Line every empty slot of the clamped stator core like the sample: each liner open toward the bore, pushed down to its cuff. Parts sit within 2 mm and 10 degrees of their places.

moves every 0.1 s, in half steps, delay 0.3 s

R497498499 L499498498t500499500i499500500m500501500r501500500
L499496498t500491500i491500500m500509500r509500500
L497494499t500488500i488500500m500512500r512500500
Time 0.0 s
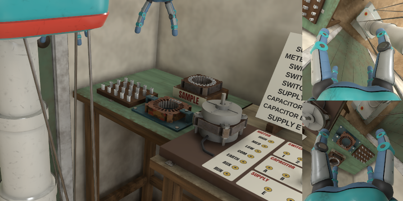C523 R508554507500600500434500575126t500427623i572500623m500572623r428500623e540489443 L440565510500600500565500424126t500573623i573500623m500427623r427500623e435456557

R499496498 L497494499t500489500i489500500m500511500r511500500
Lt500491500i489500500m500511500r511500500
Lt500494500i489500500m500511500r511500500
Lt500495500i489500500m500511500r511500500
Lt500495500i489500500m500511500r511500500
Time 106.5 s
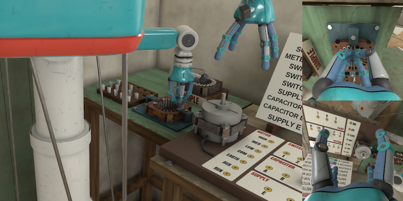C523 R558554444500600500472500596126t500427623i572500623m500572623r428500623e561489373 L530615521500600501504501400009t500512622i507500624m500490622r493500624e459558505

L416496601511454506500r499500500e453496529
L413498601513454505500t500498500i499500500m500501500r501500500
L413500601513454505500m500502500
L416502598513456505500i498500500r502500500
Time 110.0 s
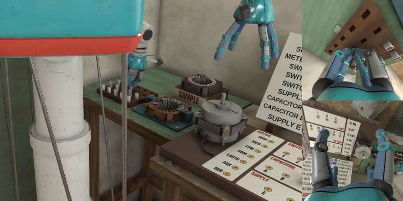C523 R558554444500600500472500596126t500427623i572500623m500572623r428500623e561489373 L489619570486598516570521432010t500512624i508500624m500489624r491500624e441556516

L548488434497508500500
L565496414497512497500
L572498404497514497500
L577498400496514498500
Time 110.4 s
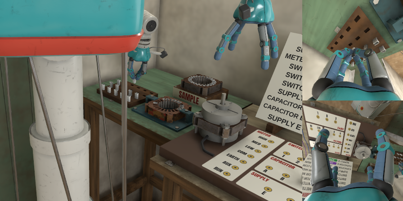C523 R557554444500600500472500596126t500427623i572500623m500572623r428500623e561489373 L494612564487598515568520430010t500512624i508500624m500489624r491500624e441556515

L575498399496514498500e541508465
L577498397494514497500
L574496400496514496500
L566496410497512497500
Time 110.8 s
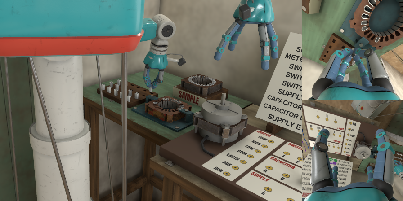C523 R558554444500600500472500596126t500427623i572500623m500572623r428500623e561489373 L510612544490599514561517423010t500512624i508500624m500489624r491500624e448559507

L557498423497510497500i495500497m499508496r505500497
L536502451499508499500
L517506474
L505510490
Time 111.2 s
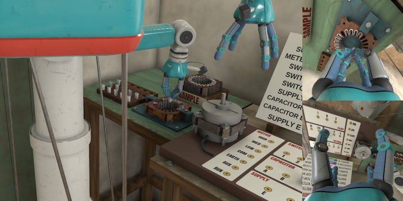C523 R558554444500600500472500596126t500427623i572500623m500572623r428500623e561489373 L525612523493599512554514417010t500512624i508500624m500489624r491500624e458559498

L500508497499500499500
L499504501
hold
hold
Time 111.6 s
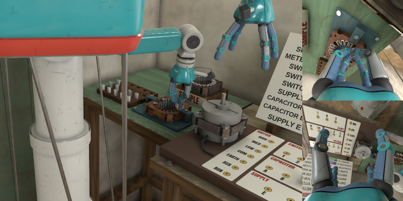C523 R558554444500600500472500596126t500427623i572500623m500572623r428500623e561489373 L529614518494599512552513415010t500512624i508500624m500489624r491500623e462559495

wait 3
Lt500494497i495500498m499508496
Lm499508496
Lm499508496
Lm499509496
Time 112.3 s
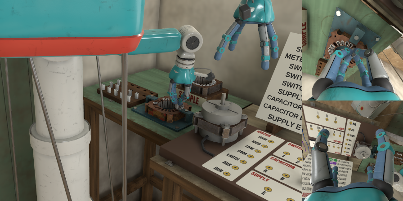C523 R558554444500600500472500596126t500427623i572500623m500572623r428500623e561489373 L529614518494599512552513415010t500512624i508500624m500489624r491500623e461559495

Lt500493496i492500495m498512494r508500496
L497500500493496495500t500486492i482500489m499521488r517500490
L494502500486492491500t500479486i473500480m499530478r527500481
L496504498490494492500t500477483i471500476m499533473r530500476
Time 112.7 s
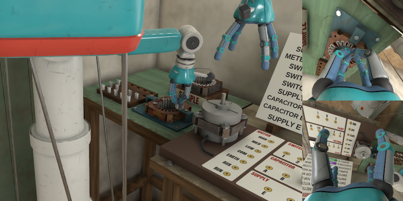C523 R558554444500600500472500596126t500427623i572500623m500572623r428500623e561489373 L529614518494599512552513415010t500511624i508500624m500489624r491500623e461559495

L497504500t500477484i471500477m499533474
L499504499m499532474
L497506500i472500478m499532474r529500477
L497512500m499532474
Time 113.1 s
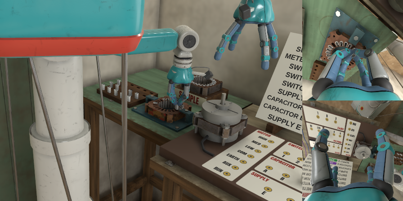C523 R558554444500600500472500596126t500427623i572500623m500572623r428500623e561489373 L529615518498600505555505417007t500510623i506500623m500490623r492500623e460559495

L494516500m498533474
L494520500i473500478m498533474
L493526498m498533473
L494522500i473500479m498532474r528500478
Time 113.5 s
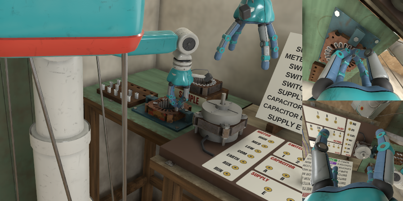C523 R558554444500600500472500596126t500427623i572500623m500572623r428500623e561489373 L529617518499600505555505417007t500510623i506500623m500490623r492500623e460559495

Lt500478485i471500476m500532475r530500475
hold
hold
hold
